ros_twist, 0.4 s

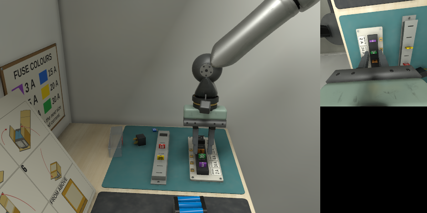R 530 -132 52, 0 12 -99, 100 0 0, 28. Camera 603 585 464, 6 -93 -37, -100 -7 1

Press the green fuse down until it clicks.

twist: {linear: {x: 0.000, y: 0.002, z: 0.006}, angular: {x: -0.21, y: 0.00, z: 0.00}}
gripper: {position: 0.028}
